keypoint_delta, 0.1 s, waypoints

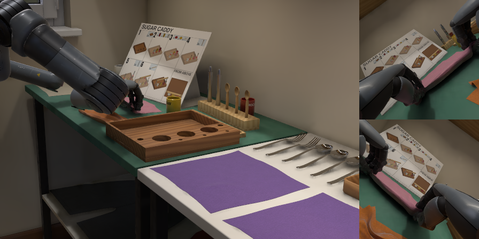R -152 436 1611, 36 88 31, 69 -47 55, 0, tips 17 36 122, 24 48 124, 6 46 124, -13 48 121. L -244 438 1770, 43 88 18, -81 47 -35, 0, tips 18 -44 122, 25 -58 123, 6 -52 125, -13 -51 121. Base. Camera 1264, 0 29 96, 100 -2 0

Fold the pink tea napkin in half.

R499499500t500499501i501512501m500513501r499510500 L499498500497503498504499501t499509501i500498501m500492500r499492500 B500500500
